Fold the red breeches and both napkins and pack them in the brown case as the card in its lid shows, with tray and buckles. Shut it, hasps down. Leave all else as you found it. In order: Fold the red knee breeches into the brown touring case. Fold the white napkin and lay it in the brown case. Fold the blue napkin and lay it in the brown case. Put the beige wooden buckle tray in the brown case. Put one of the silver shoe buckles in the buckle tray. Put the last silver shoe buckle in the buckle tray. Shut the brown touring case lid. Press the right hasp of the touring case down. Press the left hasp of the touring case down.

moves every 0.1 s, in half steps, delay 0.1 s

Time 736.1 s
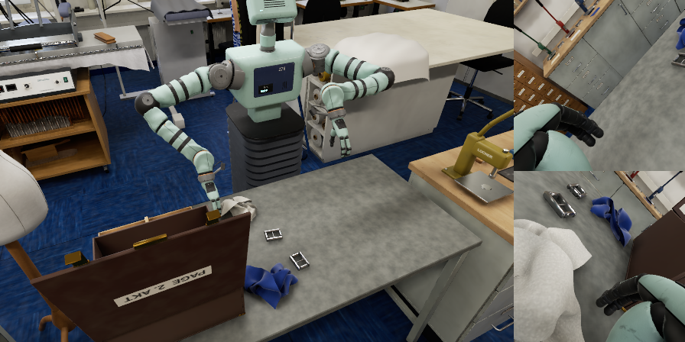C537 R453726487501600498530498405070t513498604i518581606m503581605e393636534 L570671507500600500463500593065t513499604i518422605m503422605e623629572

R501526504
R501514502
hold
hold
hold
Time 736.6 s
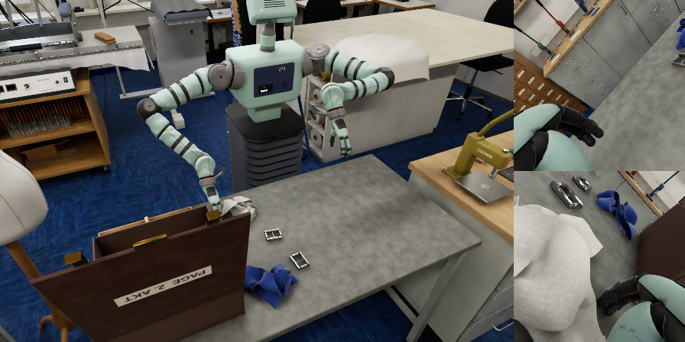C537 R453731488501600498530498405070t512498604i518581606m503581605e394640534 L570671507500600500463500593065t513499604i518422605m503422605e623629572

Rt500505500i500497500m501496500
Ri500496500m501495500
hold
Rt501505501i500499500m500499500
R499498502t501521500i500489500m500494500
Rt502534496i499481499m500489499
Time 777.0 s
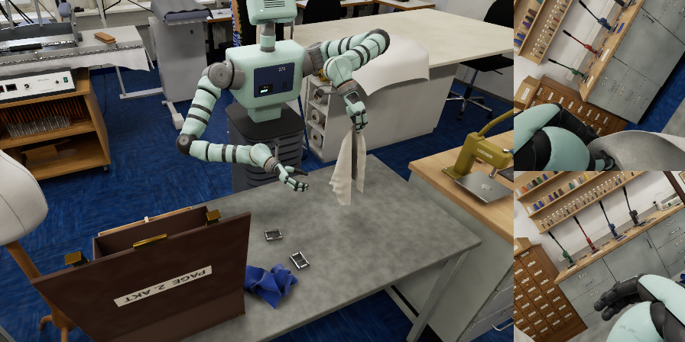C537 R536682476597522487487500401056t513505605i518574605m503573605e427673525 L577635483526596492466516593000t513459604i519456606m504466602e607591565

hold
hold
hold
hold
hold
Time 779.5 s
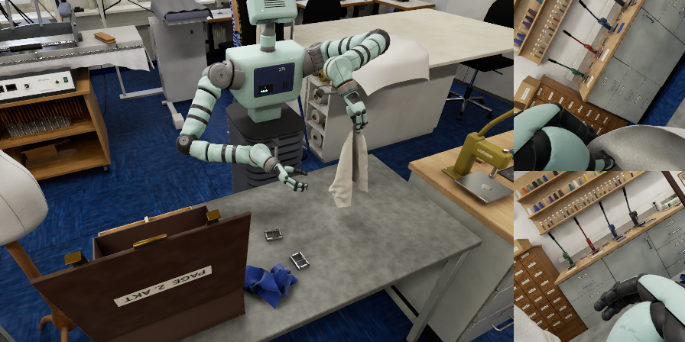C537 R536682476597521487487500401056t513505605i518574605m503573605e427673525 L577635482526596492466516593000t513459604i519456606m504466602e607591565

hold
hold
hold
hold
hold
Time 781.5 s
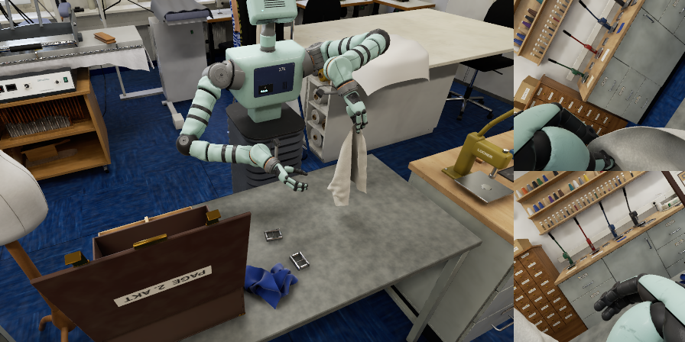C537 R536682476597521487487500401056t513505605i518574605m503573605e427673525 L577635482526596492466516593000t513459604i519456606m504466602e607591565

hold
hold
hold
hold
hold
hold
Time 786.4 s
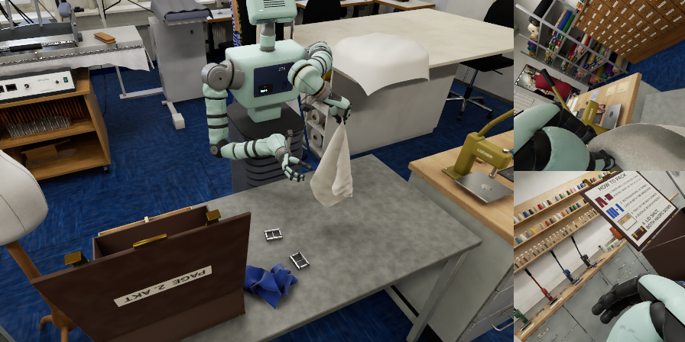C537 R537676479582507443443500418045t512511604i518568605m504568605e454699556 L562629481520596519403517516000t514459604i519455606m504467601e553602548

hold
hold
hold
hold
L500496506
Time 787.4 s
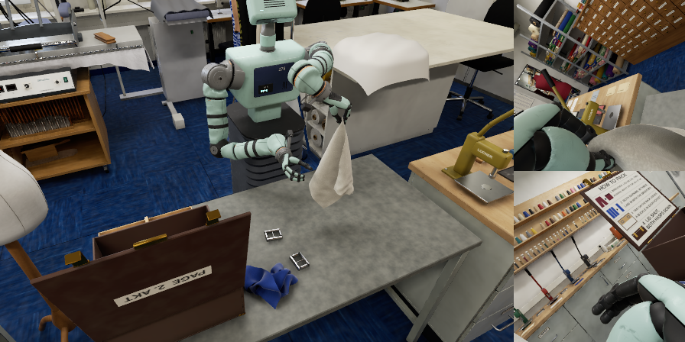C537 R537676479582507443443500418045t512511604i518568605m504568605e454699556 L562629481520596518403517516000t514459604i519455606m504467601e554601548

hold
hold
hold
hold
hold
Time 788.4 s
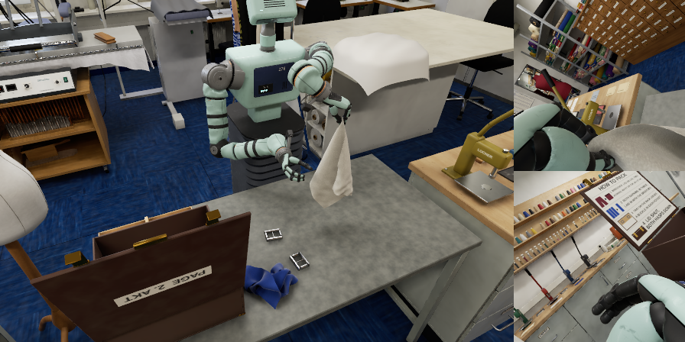C537 R537676479582507443443500418045t512511604i518568605m504568605e454699556 L562629481520596518403517516000t514459604i519455606m504467601e554601548

hold
hold
hold
hold
hold
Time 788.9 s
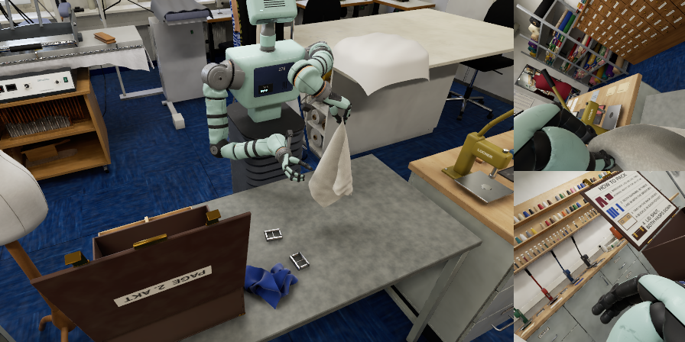C537 R537676479582507443443500418045t512511604i518568605m504568605e454699556 L562629481520596518403517516000t514459604i519455606m504467601e554601548

hold
hold
hold
hold
hold
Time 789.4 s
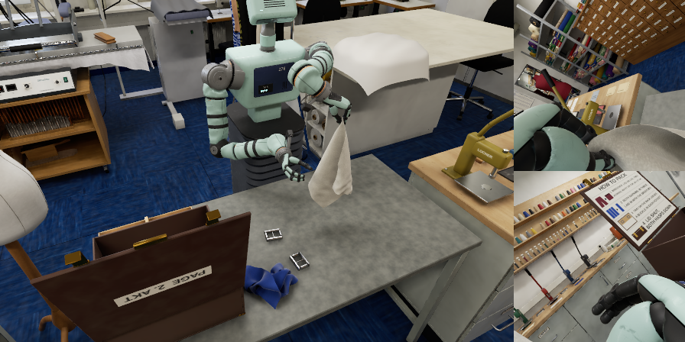C537 R537676479582507443443500418045t512511604i518568605m504568605e454699556 L562629481520596518403517516000t514459604i519455606m504467601e554601548

hold
hold
hold
hold
hold
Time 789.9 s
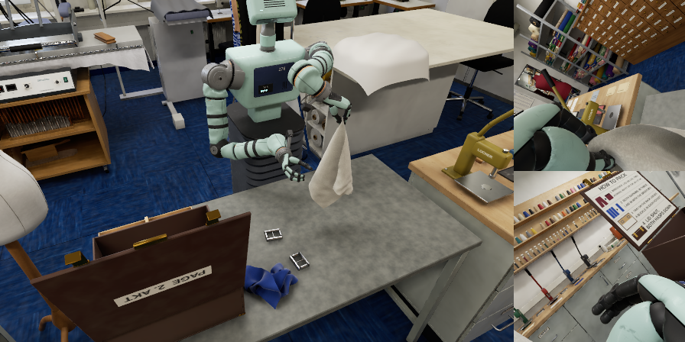C537 R537676479582507443443500418045t512511604i518568605m504568605e454699556 L562629481520596518403517516000t514459604i519455606m504467601e554601548

hold
hold
hold
L503498505499506502500
L507498504499512502500
L514496502500518500500
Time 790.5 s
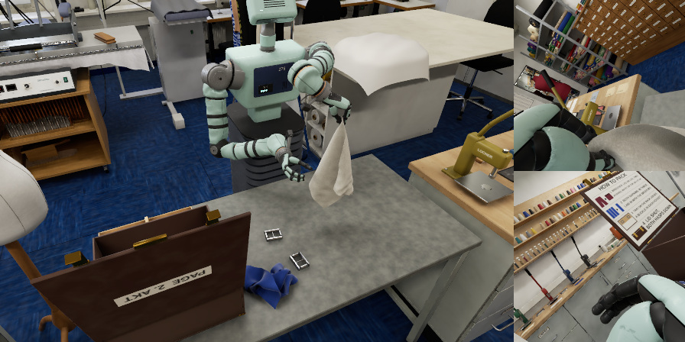C537 R537676479582507443443500418045t512511604i518568605m504568605e454699556 L562629481520596518403517518000t514459604i519455606m504467601e556600547

L515496498500524500500
L513498498499526502500e551488505
L515498498499526502500e550484508
L513496498500526500500e542490506
L513494498500526500500e544500507
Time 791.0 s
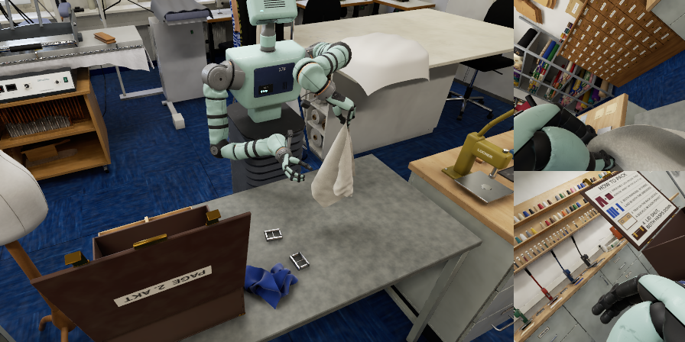C537 R537676479582507443443500418045t512511604i518568605m504568605e454699556 L566629479523596513409517539000t513459604i519456606m504467601e571596549

L514498496499526502500e543504504
L514498496499526502500e544510507
L514496496500526500500e540512506
L514498496500526500500
L511498499500522500500
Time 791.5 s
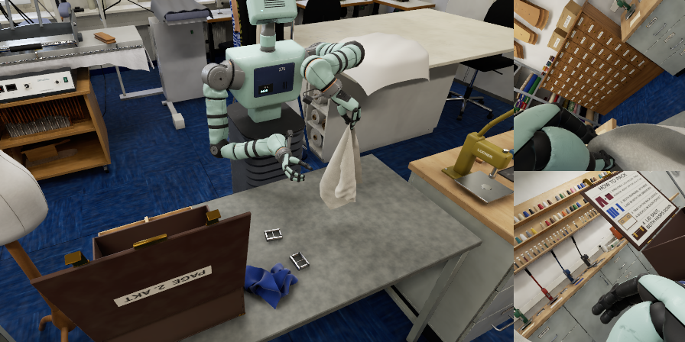C537 R537676479582507443443500418045t512511604i518568605m504568605e454699556 L569629477526596506422517560000t513459604i519456606m504467601e582597550

L508498500500514500500
L504496501499508502500
hold
hold
hold
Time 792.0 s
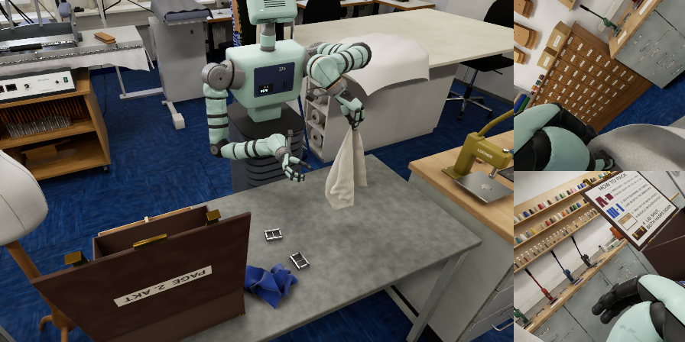C537 R537676479582507443443500418045t512511604i518568605m504568605e454698556 L571629476526597503430517569000t513459603i519456606m504467601e588598551

hold
hold
L499498502
hold
hold
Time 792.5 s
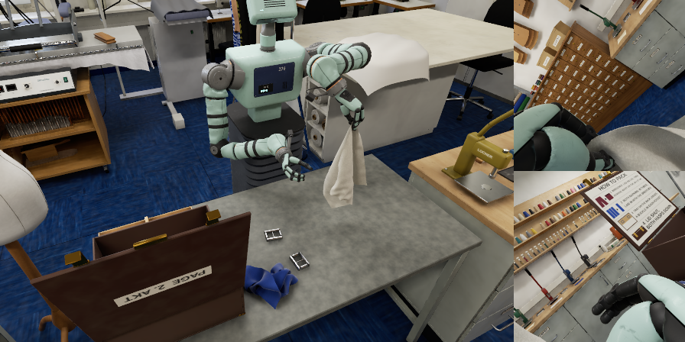C537 R537676479582507443443500418045t512511604i518568605m504568605e454698556 L571629476526597503430517569000t513459603i519456606m504467601e588598551

hold
hold
hold
hold
hold
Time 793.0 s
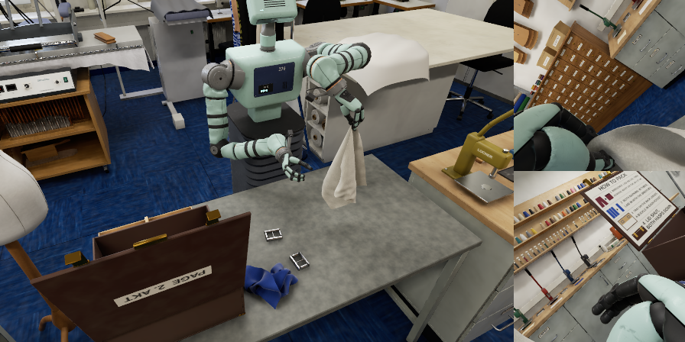C537 R537676479582507443443500418045t512511604i518568605m504568605e454698556 L571629476526597503430517569000t513459603i519456606m504467601e588598551

hold
hold
hold
hold
hold
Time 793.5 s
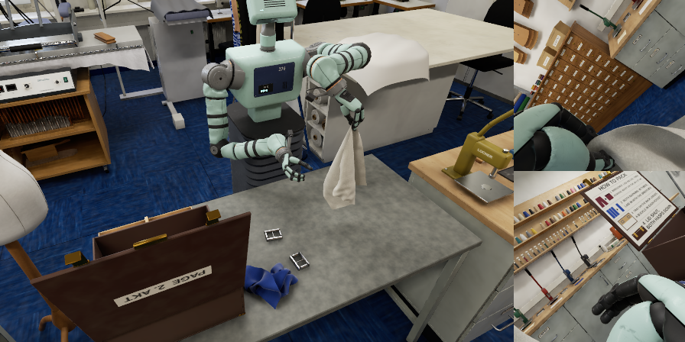C537 R537676479582507443443500418045t512511604i518568605m504568605e454698556 L571629476526597503430517569000t513459603i519456606m504467601e588598551

hold
hold
hold
hold
hold
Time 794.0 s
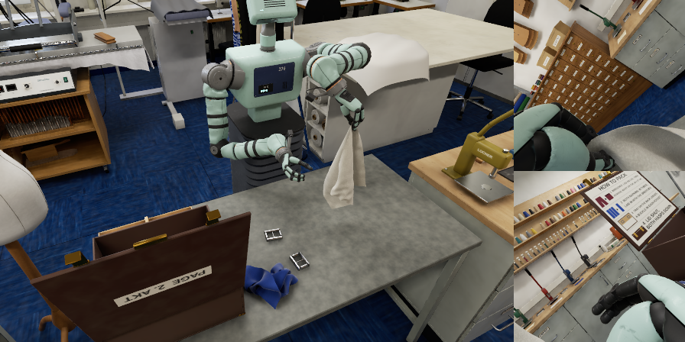C537 R537676479582507443443500418045t512511604i518568605m504568605e454698556 L571629476526597503430517569000t513459603i519456606m504467601e588598551

hold
hold
hold
hold
hold
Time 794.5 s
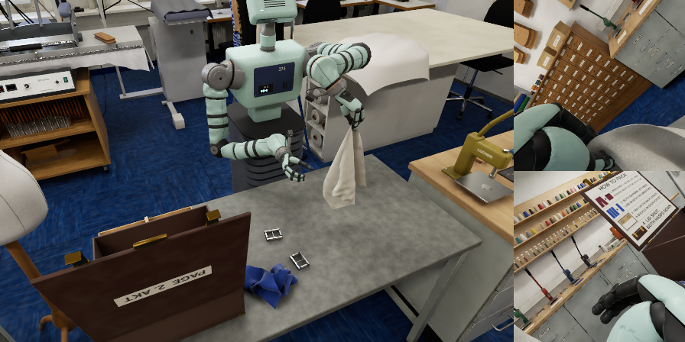C537 R537676479582507443443500418045t512511604i518568605m504568605e454698556 L571629476526597503430517569000t513459603i519456606m504467601e588598551

hold
R509502497498502499500t500497500i500503500m500502500
R520506489498504499500
R530506482499506498500m500502500
R538508476499506498500
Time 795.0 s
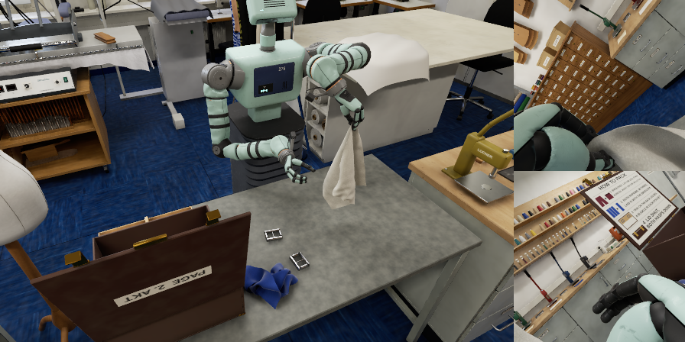C537 R541678476581505441441500419049t512509604i518570605m503570605e459698555 L571629476526597503430517569000t513459603i519456606m504467601e588598551

R543510473498506499500
R541508473498508499500e549486477
R539504474499506498500
R540500472501504498500e554484487
R540500470e560482495
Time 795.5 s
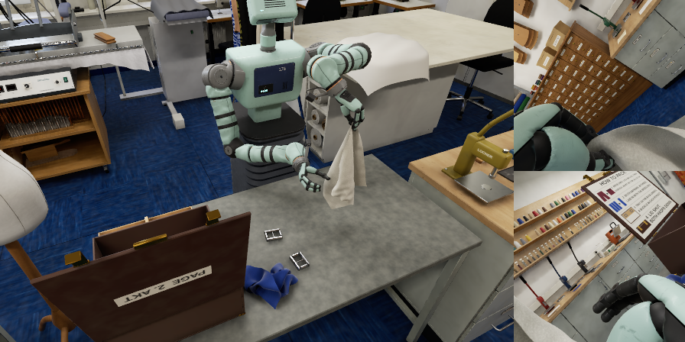C537 R552680469578503437437500422050t512508604i518571605m503570605e470695551 L571629476526597503430517569000t513459603i519456606m504467601e588599551

R538500471e557480498
R530498477e546482499
R521496485e534486498
R510496493e520492497
hold
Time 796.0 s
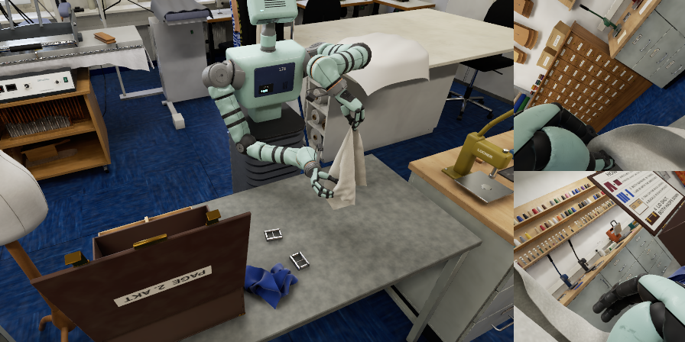C537 R561681462577503437437500423050t512508604i518571605m503570605e483691550 L571629476526597503430517569000t513459603i519456606m504467601e588599551

hold
hold
hold
hold
hold
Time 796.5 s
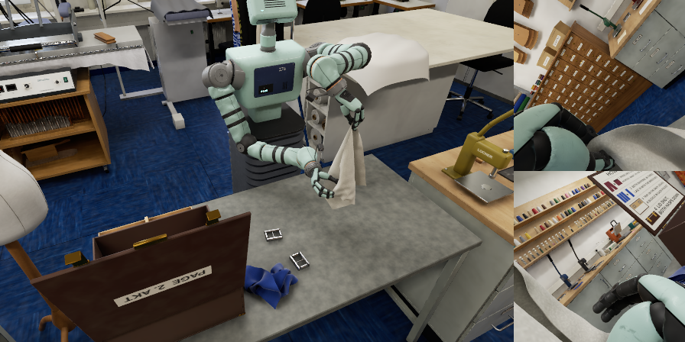C537 R561680462577504437436500423050t512508604i518571605m503570605e484691550 L571629476526597503430517569000t513459603i519456606m504467601e588599551

hold
hold
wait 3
Rt501505500i500496500m500496500
Rt501506500i500495500m500495500
Ri500495500m500495500
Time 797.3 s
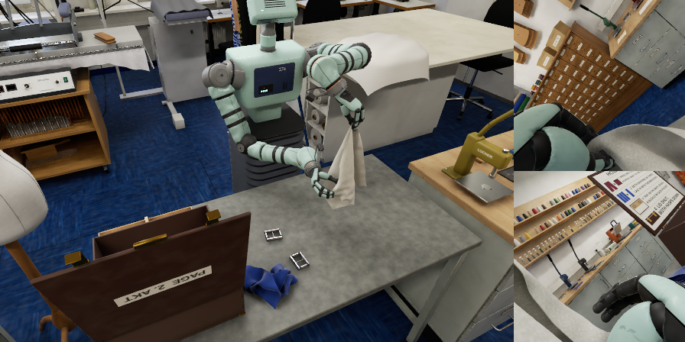C537 R561681462577504436436500423048t512509604i518570605m503570605e483691550 L571629476526597503430517569000t513459603i519456606m504467601e588599551

Rt500504500i500495500m500495500
Rt500504500i500495500m500495500
Rt500504500i500495500m500495500
Rt500504500i500495500m500495500
Rt500504500i500495500m500495500
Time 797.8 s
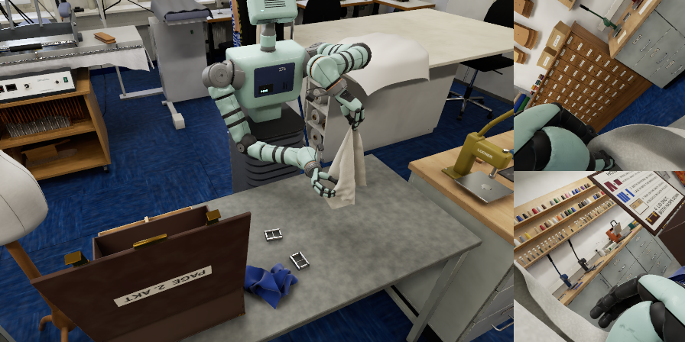C537 R561681462577504436436500423033t513516604i518562605m504562605e483691550 L571629476526597503430517569000t513459603i519456606m504467601e588599551

Rt500504500i500495500m500495500
Rt500504500i500495500m500495500
Rt500504500i500495500m500495500
Rt500504500i500495500m500495500
Rt500504500i500494500m500495500
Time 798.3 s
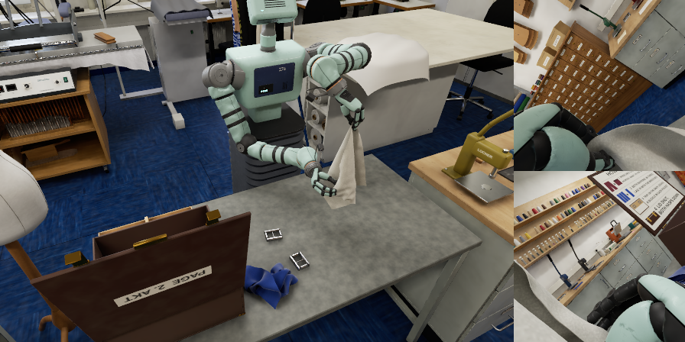C537 R561681462577504436436500423020t513522604i518554605m504554605e483691550 L571629476526597503430517569000t513459603i519456606m504467601e588599551

Rt500504500i500494500m500495500
Rt499505500i500494500m500495500
Rt499505500i500494500m500495500
Rt500505500i500494500m500495500
Rt500505500i500493499m500495500
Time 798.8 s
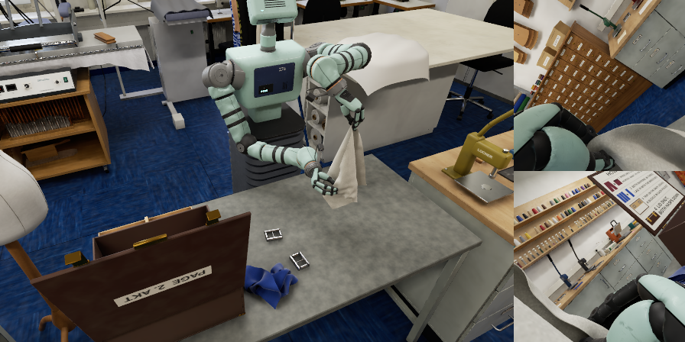C537 R561681462577504436436500423006t513528605i518546606m504547605e483691550 L571629476526597503430517569000t513459603i519456606m504467601e588599551

Rt500505500i500494498m500495500
Rt500505500m500495500
Rt500506500i500497499m500496500
Rt500508499
Rt502514495i499493497m500495497
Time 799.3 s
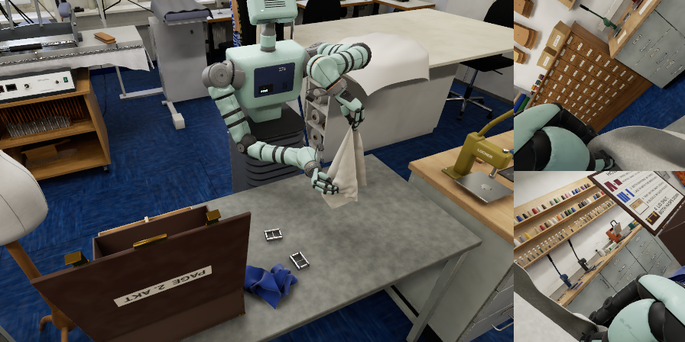C537 R561681462577504436436500423000t512531606i518541605m503541606e483691550 L571629476526597503430517569000t513459603i519456606m504467601e588599551

Rt504529486i497483491m501489493
Rt506540476i496475485m502484490
Rt506539476i496475485
Rt506538476
hold
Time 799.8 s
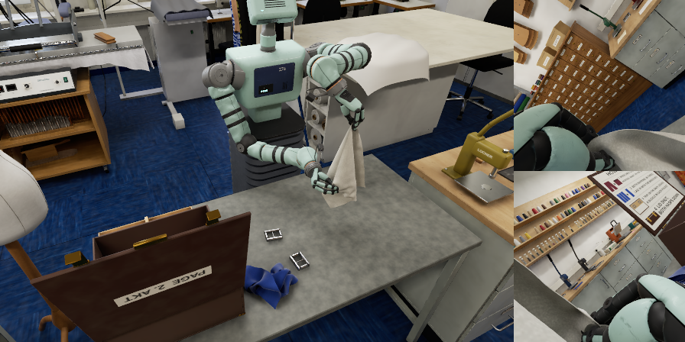C537 R561681462577504436436500423000t513536605i518541605m503539606e483691550 L571629476526597503430517569000t513459604i519456606m504467601e588599551

hold
hold
hold
hold
R498496501
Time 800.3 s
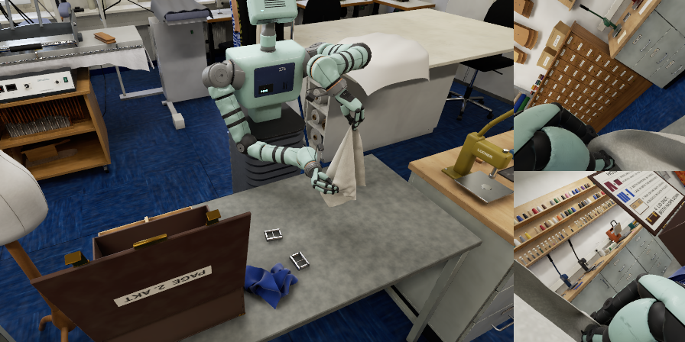C537 R561681462577504437436500423000t513536605i518541605m503538606e483691550 L571629476526597503430517569000t513459604i519456606m504467601e588599551

hold
hold
hold
hold
hold
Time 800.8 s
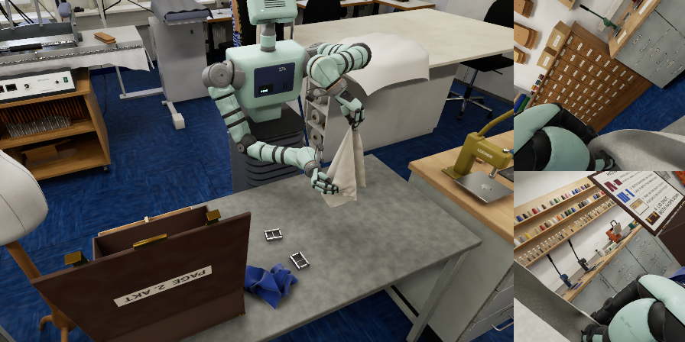C537 R560680462577504437436500423000t513536605i518541605m503538606e483691550 L571629476526597503430517569000t513459604i519456606m504467601e588599551

hold
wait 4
R495496503499496502500 L503500505500502500500
R492494506503492505500e478504489 L508502507499504502500
R487492509503486509500e462506480 L514504508499504504500
R485490510505480512500e454506478 L520504510497506503500
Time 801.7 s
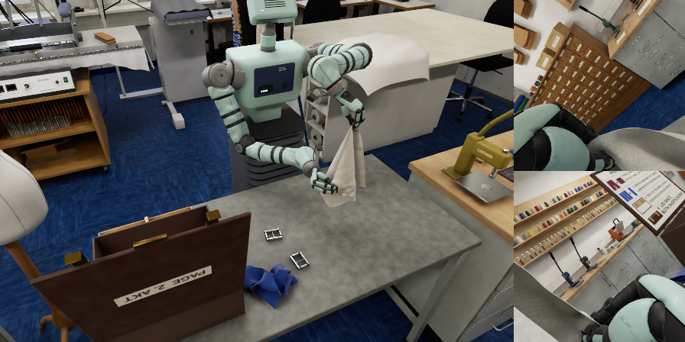C537 R560680462579506439439500421000t513536605i518541605m503538606e481691549 L572629476525597503431516570000t513459604i519456606m504467601e589599552

R482490511507476512500e449506477 L523508513497508503500
R479488515508474515500e444502471 L527510516498510506500
R481486515508472517500i496474484 L526510518498510506500
R483486516508472517500 L526510518498510506500
R483486516508472517500 L526512518498510506500
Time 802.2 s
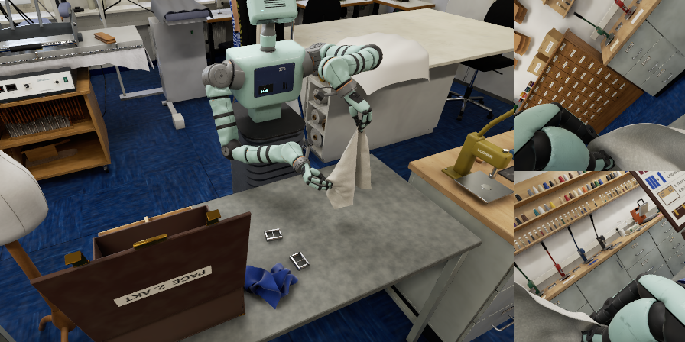C537 R555679466589520459458498409000t513536605i518541605m503538606e466692543 L579633479521598498436515575000t513459604i519456606m504467601e601602556

R485486514507472519500 L524514517498510506500
R487486515506474521500 L522512517498510506500
R487484517504476522500 L522514519500508506500
R489484517503476526500e459456446 L520514523500508506500
R491482516500478527500e466450446 L517514526500508506500
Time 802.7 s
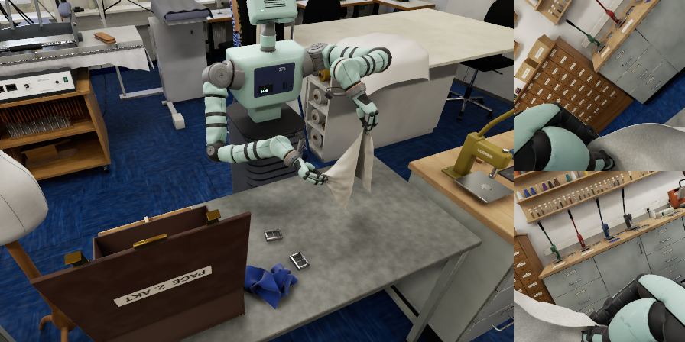C537 R552676471590539482482498402000t513536605i518541605m503538605e453686531 L585637484516599495442513581000t513459603i519456606m504467601e612606563

R491480516501478525500e474452453 L516514530500508506500
R491482518501478525500 L514514531500508506500
R491480518500478527500 L511516533500508506500
R493480517500478527500 L511518534502508507500
R492482519500478527500 L510518536502508507500
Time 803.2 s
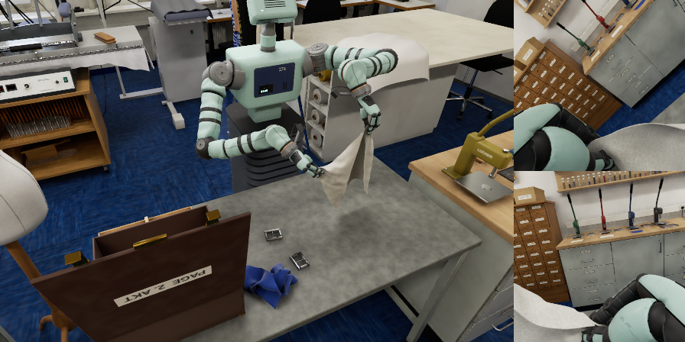C537 R549673476580561500503497400000t513537604i518541605m503538605e446673519 L589642491510599493448511585000t513459603i519456606m504467601e621610571

R492482519500480527500 L508518536500510506500
R494482521498482527500 L507520533500508506500
R495484524498482529500 L507522531502506509500
R495486526495486530500 L507526533502506509500
R494486527492488529500 L507528533502506509500
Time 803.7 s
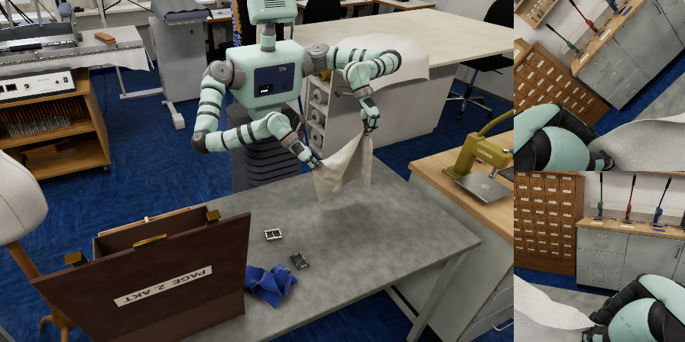C537 R547670482560579512522499402000t513537604i518542605m503538605e446661511 L592648500502600493454507589000t513459603i519456606m504467601e629615580

R495486530491490531500 L507530533502506509500
R497486530490490533500 L504532535500506508500
R497488532491490531500 L502534536499506510500
R497488532491490531500 L501536534501506511500
R497488530492492529500 L499534531502504509500
